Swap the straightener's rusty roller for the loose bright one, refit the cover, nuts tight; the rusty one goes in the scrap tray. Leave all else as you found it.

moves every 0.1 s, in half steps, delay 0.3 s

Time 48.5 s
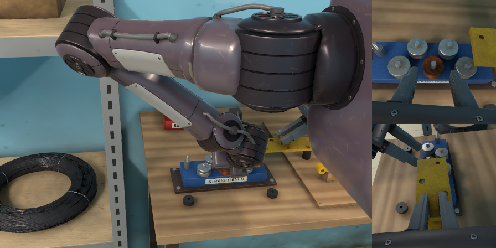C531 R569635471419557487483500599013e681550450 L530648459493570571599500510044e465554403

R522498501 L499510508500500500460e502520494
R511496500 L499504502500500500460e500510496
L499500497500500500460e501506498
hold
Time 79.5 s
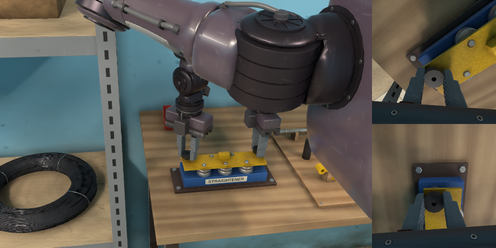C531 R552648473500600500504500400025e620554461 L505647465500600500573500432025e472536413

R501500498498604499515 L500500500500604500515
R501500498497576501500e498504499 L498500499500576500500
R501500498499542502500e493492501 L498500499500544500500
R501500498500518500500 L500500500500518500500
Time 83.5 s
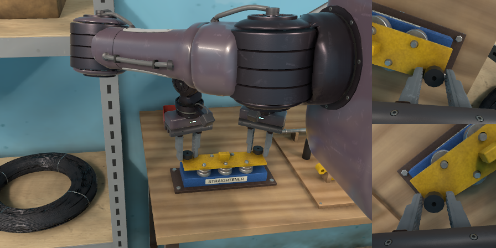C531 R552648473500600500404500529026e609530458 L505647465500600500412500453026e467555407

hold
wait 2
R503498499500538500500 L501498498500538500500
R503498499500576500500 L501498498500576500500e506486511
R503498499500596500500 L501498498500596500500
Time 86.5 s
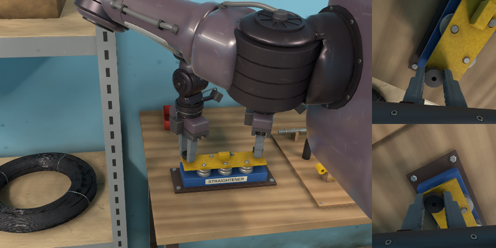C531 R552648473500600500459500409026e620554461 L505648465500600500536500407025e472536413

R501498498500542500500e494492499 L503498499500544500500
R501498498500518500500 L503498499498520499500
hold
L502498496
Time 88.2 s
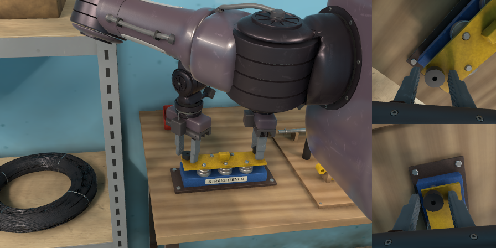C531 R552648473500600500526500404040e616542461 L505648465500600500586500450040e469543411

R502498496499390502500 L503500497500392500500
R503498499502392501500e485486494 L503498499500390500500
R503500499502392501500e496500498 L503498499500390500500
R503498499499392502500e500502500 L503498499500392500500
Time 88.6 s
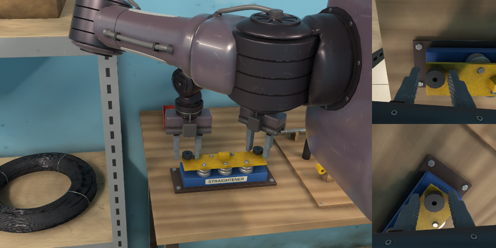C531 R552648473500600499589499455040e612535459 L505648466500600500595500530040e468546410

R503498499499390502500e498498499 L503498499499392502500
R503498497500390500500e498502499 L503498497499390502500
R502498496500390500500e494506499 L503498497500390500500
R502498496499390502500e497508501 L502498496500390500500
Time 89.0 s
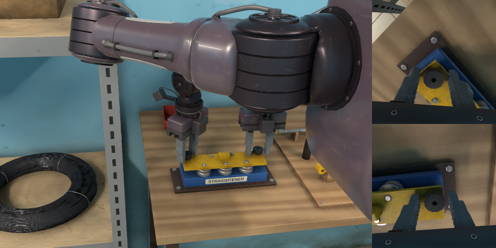C531 R552648473500600499594500535040e612534459 L505648465500600500542500591040e468551408

R503500499501392503500e500502500 L503498499502390501500
R504500500502392501500e498506499 L503500499500392500500e503508503
R503498499500390500500e496502498 L501496498500392500500
R503498499499390502500e494500498 L501496498499390502500e505502504
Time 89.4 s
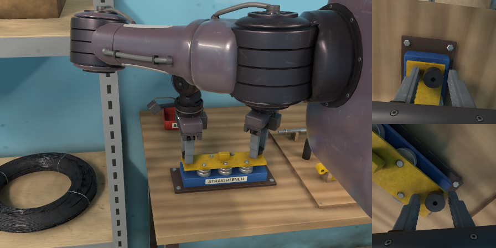C531 R552648473500600499536501593040e612534459 L505648465500600500460500592040e467554407

R503498497499390502500e496502498 L502500496499390502500e507496509
R501498498500392500460e494498498 L504498500500392500460
R501500498500392500500 L503498499500392500500
R501498498500398500500 L501498498500398500500
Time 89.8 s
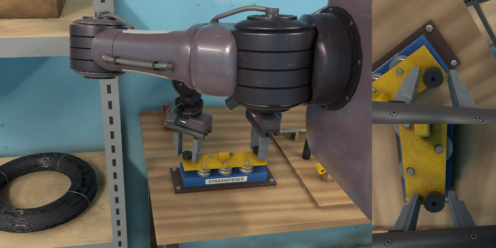C531 R552648473500600499455501590040e612534459 L505648465500600500405500532040e468554407

R503496497500438500500 L502498496502438501500e502504501
R503498499501480503500 L502498496502480501500
hold
R503498499500500500500
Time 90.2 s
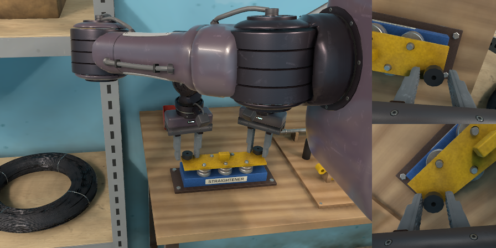C531 R552648473501600499406501534027e608530457 L505648466500600500409500458028e467556406

hold
hold
R503498499500538500500 L501498498500536500500
R503498499500576500500 L501498498500576500500
R503498499500596500500 L501498498500598500500
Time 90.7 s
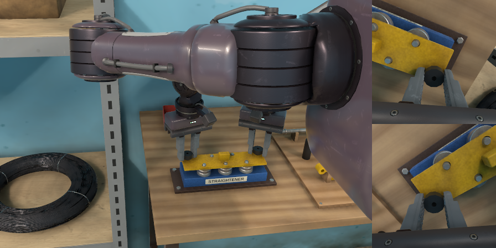C531 R552648473500600499405500531026e608530457 L505648466500600500411500455026e467556406

R503498499500606500500 L501498498500606500500
R503498497500608500500 L501498498500610500500e504480511
R503498497501608498500 L499498497500612500500
R503498497499610497500 L499498497499612502500
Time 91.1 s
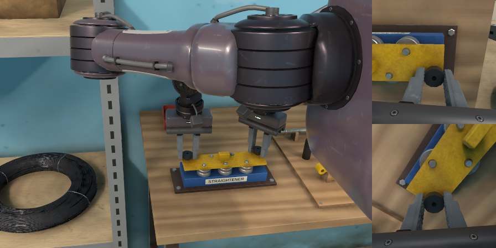C531 R552648473500600499437500578026e613536460 L505648466500600500401500510026e467554407

R503498497498610499500 L499498497499610502500
R503498497500610500500 L499498497500610500500e506480511
R503498497498608499500 L498498499500612500500
R504498495498608499500 L498498499499612502500
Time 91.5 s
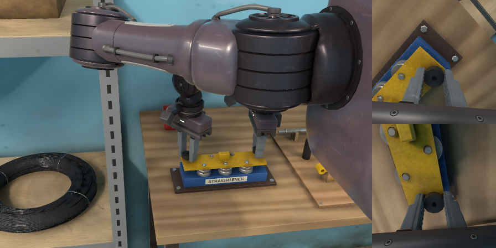C531 R552648473500600500515500599026e616543461 L505648465500600500441500581026e468550408

R502498494498610499500 L498498499501610503500
R502498494498610499500 L498498499501610503500e510476513
R502498494498608499500 L497498501502612501500
R502498494498608499500e499510497 L497498501502612501500
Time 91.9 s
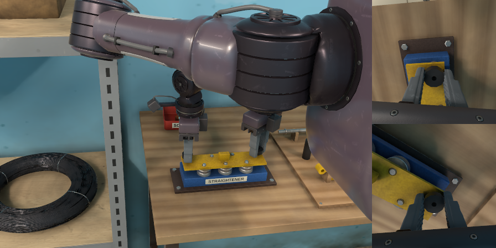C531 R552648474500600500583500555026e619551462 L505648465501600500520500598026e468546410

R502498494498610499500e496502498 L497498501502612501500
R502498494498610499500e494500499 L499498502502610501500
R500498496498610499500e492498499 L499498502502610501500
R500498496498608499500e494502498 L499498502500612500500
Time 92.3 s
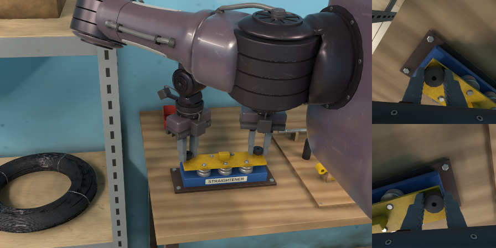C531 R552648474500600500597500475026e620554461 L505648465500600499586500551026e470541411

R500498496498608499500e494500498 L499498502500612500500
R500498496498608499500e492500499 L501498503501610498500e506494507
R500498496498610499500e492500499 L501498503501612498500e501506503
R500498496498610499500e492498499 L502498501501612498500
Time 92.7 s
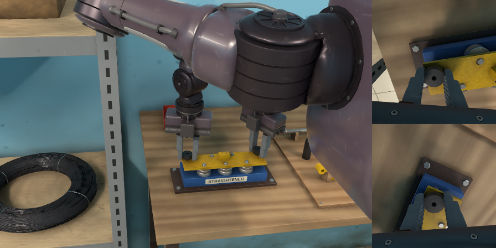C531 R552648473500600500547500412026e620554461 L505648465500600499596500471026e472536414

R500498496498608499500e494502498 L502498501500610500500e503506503
R499498497498608499500e494498498 L502498501500612500500
R499498497498604499514 L502498501500606500514
R501498498499576502500 L503498499500576500500
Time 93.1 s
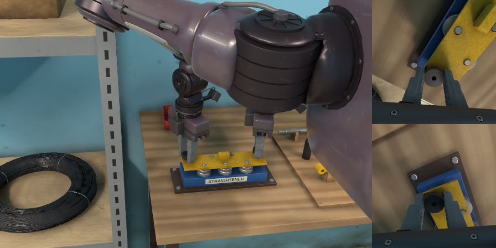C531 R552648473500600500466500406026e620554461 L505648465500600500542500409026e472536413

R501498498499542502500 L503498499500542500500
R501498498500518500500 L503498499500518500500
hold
hold
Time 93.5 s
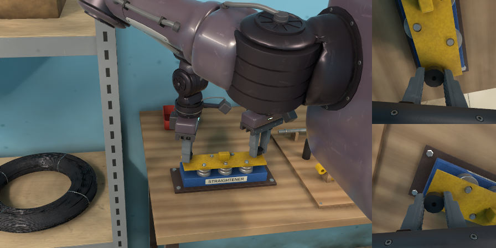C531 R552648473500600500416500446026e621556461 L505648465500600500478500402026e473534414

hold
hold
hold
R503498499499454502500e493482501 L503498499500454500500
R503498499499410502500 L501498498500408500500
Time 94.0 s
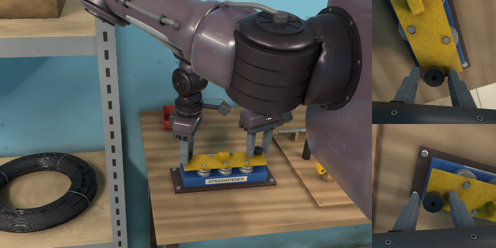C531 R552648473500600500414500450040e620556461 L505648465500600500473500404040e473534414

R501498498500394500500 L502498496500392500500
R502498496500390500500 L502500496500392500500
R503498499501390503500e488470502 L501498498500392500500
R504498500501390503500 L503498499499390502500
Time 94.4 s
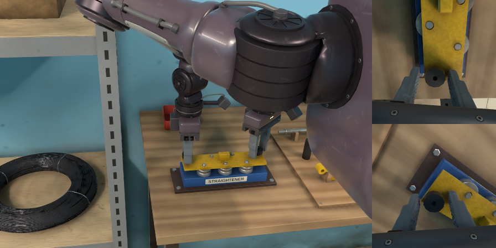C531 R552648473500600499452499412040e619552461 L505648465500600500528500404040e471537413

R503498497500392500500 L504498500499390502500
R503498497500392500500e477466497 L503498499502390501500
R503498499502390501500 L502498496502390501500
R501498498501390503500 L502498496500392500500
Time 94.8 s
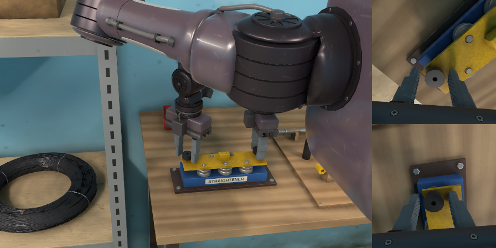C531 R552648473500600499533499406040e617545461 L505648466500600499590500456040e469543411

R501498498499392502500 L501498498500392500500e503516503
R503498499500392500500 L503498499499390502500
R503498497500390500500e483482493 L504498500500390500500
R503498497499390502500e493494497 L503500497500390500500
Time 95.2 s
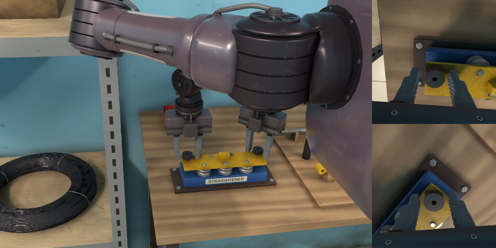C531 R552648473500600499592500461040e614537460 L505648465500600500593500537040e468547409

R503498499499392502500e494496498 L501498498499392502500
R503498499502392501500e496500498 L503498499499392502500
R503498499501390503500e500504500 L503498499502390501500
R503498499499390502500e500504500 L501498498502390501500
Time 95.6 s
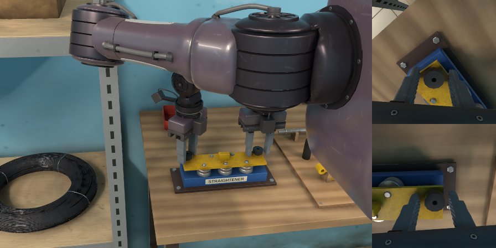C531 R552648473500600499591500542040e611534459 L505648465500600499535501594040e468551408

R503500497500390500500e497508501 L503498497500390500500
R502500496500392500500e496508500 L502498496500392500500e507498509
R503500499500392500500e494500498 L503498499500392500500
R503498499499390502500e494500498 L503498499500390500500e503506503
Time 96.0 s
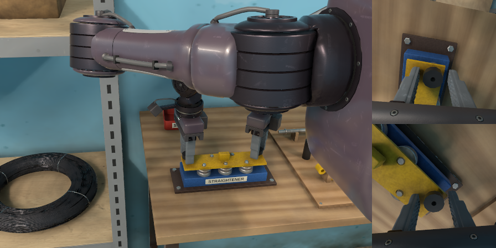C531 R552648473500600499529501596040e612534459 L505648465500600500454500589040e467555407

R501496498499390502500e498502499 L501498498500390500500e503496503
R503498499501392503460e496498498 L501498498500392500460
R503500497502392501500 L503498497500392500500
R502498496500400500500 L503498497500398500500
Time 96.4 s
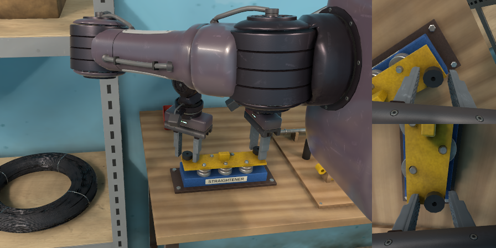C531 R552648473500600499449501586040e611534459 L505648465500600500403500526040e467554407

R501498498500438500500 L501498498500438500500
R503498499500478500500 L501498498499478502500
hold
hold
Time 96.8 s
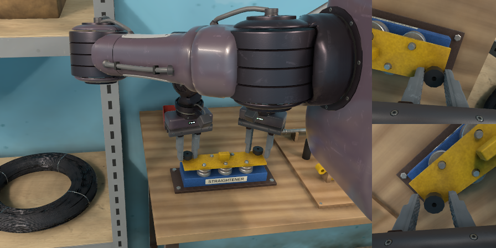C531 R552648473500600500407500535032e608530457 L505648465500600500408500460027e467557406

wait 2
R503498499500538500500 L501498498500538500500e503488508
R503498499500576500500 L501498498500576500500
R503498499500596500500 L501498498500598500500
R503498499500604500500 L501498498500606500500
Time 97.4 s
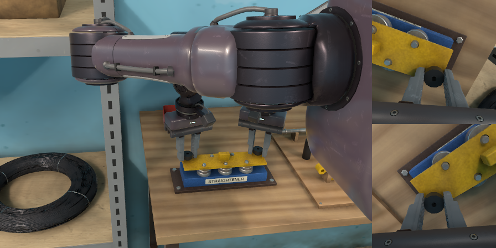C531 R552648473500600499407501537026e609531458 L505648465500600500408500461027e467556407

R503498499500608500500 L501498498500610500500e503482508
R503498497500610500500 L501498498500612500500
R503498497500610500500 L499498497500612500500
R503498497498610499500 L499498497500610500500e507480514
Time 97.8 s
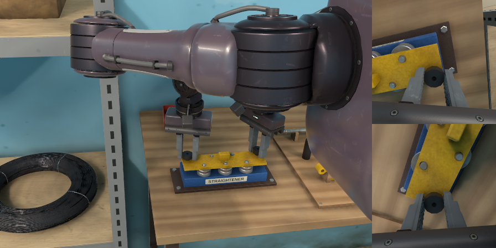C531 R552648473500600499457500590026e613538460 L505648465500600500406500534027e468553407

R504498495498610499500 L498498499500610500500
R504498495498608499500 L498498499500612500500
R504498495498608499500 L498498499500612500500
R504498495498610499500 L498498499500610500500
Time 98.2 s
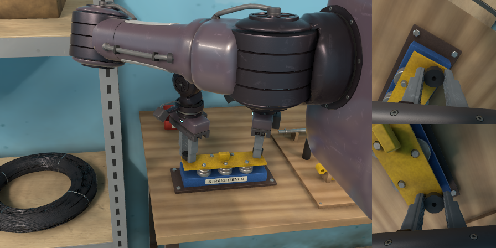C531 R552648474500600500539500592026e617545462 L505648465500600500462500592027e468549409

R502498494498610499500 L498498499500610500500e510478517
R502498494498610499500e502526496 L500498500500612500500
R502498494498608499500e494510498 L500498500502612501500
R502498496500608500500e496504498 L500498500502612501500
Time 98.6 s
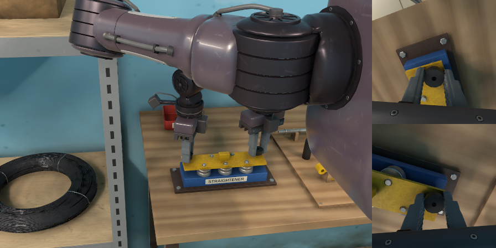C531 R552648474500600500594500533026e620553462 L505648465501600500543500590027e469545410

R502498496500610500500e494504499 L500498500502610501500
R502498496500610500500e494500499 L500498500502610501500
R502498496500608500500e494502499 L500498500502612501500
R502498496498610499500e494500499 L500498500500612500500e507492509
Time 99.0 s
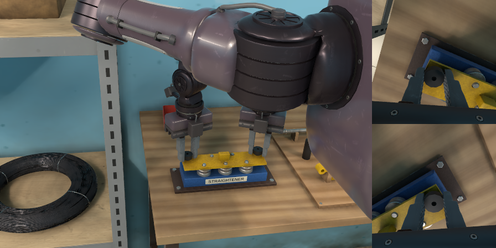C531 R552648473500600500588500453025e620554461 L505648465500600499596500529027e470539412

R502498496498610499500e492502499 L500498500500610500500
R502498496498608499500e492502499 L502498501501610498500e505502504
R502498496498610499500e492500499 L502498501501612498500
R502498496498610499500e490502498 L502498501500612500500e506504502
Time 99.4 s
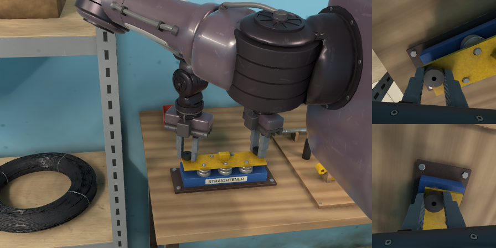C531 R552648473500600500524500403025e620554461 L505648465500600500586500449027e472536414

R502498496498610499500e492500499 L502498501500612500500
R502498496498604499515 L502498501500604500513e508494508
R502498496498574499500 L502498501500576500500
R502498496498542499500 L503498499500544500500
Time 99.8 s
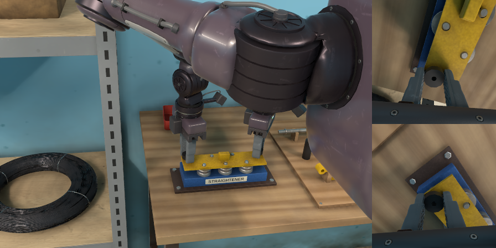C531 R552648473500600500444500417025e620554461 L505648465500600500519500402027e472536414

R502498496500518500500 L501498498500520500500
hold
hold
hold
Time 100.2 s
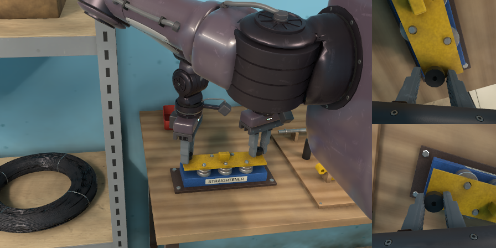C531 R552648473500600500412500452025e621556461 L505648466500600500471500404040e473534414

R503498499500500500500
hold
hold
hold
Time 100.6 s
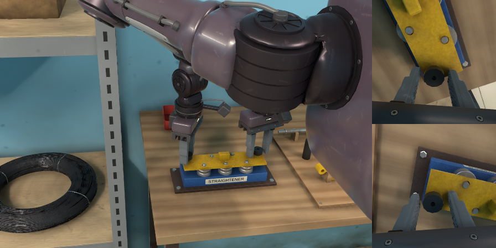C531 R552648473500600500412500453040e620556461 L505648465500600500470500405040e472534414

R503500497499454502500e495482502 L503498499500454500500
R503498497499408502500 L503498499500408500500
R503496499500392500500 L502498496500392500500
R503498499500392500500 L502498496500392500500
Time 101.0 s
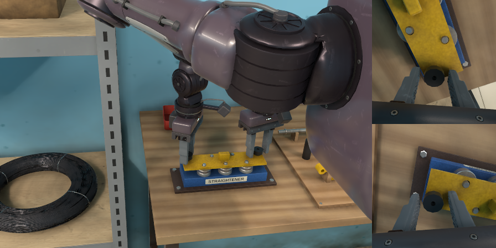C531 R552648473500600499414500449040e620555461 L505648465500600500474500403040e472535414

R503500499501392503500e484472502 L501500498500390500500
R503500499501392503500 L503500499500390500500
R503498499500390500500 L503498497499390502500
R503498497500390500500 L503498499499390502500e502514501
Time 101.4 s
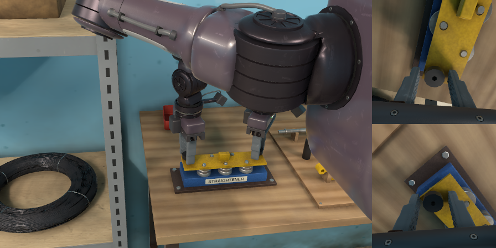C531 R552648473500600499478499402040e618548462 L505648465500600500553500415040e470541411

R503498499502390501500 L503498499502392501500
R503498499501390503500e483464495 L503498499502392501500
R502498496499392502500 L503498497500390500500
R503496499500392500500 L501498498500390500500
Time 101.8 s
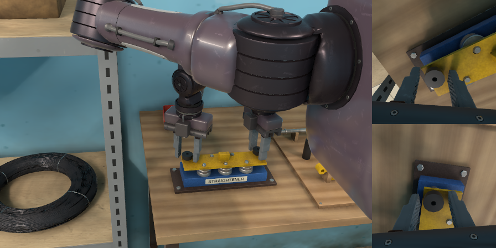C531 R552648473500600499557499418040e615542461 L505648466500600500598500482040e469545410

R503498497500390500500e483484493 L503498499500390500500
R503498499500390500500e493496497 L503498497499392502500
R503498499499390502500e494498498 L503498497499392502500
R503498499499392502500e498500499 L503498499500390500500
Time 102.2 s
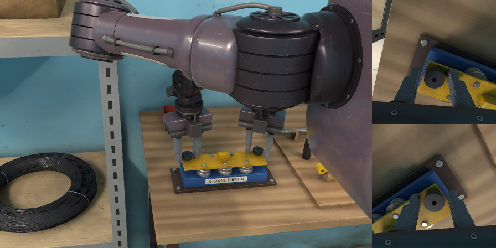C531 R552648473500600499599499488040e612535459 L505648465500600500579500561040e468550408

R503500497501392503500e498506499 L501498498500390500500e503514499
R502500496501392503500e498504499 L501498498500392500500
R501498498500390500500e496504498 L503498499502390501500e506514502
R503498499500390500500e494502499 L503500497499390502500e503500503
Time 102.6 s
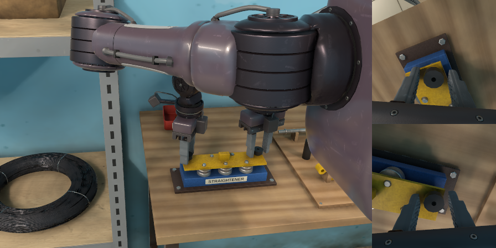C531 R552648473500600499576501565040e612534459 L505648465500600500508500600040e468553407

R503498499499390502500e498500499 L503498499500390500500
R503500497499390502500e498504499 L503498499500390500500e502504501
R501498498502392501500e497506501 L502498496500392500500e502492505
R503498499502392501460e496500498 L503498499500392500460
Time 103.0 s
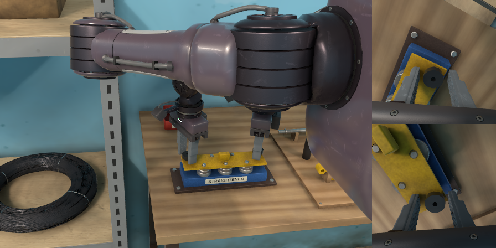C531 R552648473500600499503501600040e611534459 L505648465500600500432500573040e468555407

R503498497500390500500e496500498 L503498499500392500500
R501498498500398500500 L501498498500398500500
R503498499500438500500 L502498496500438500500
L502498496499478502500
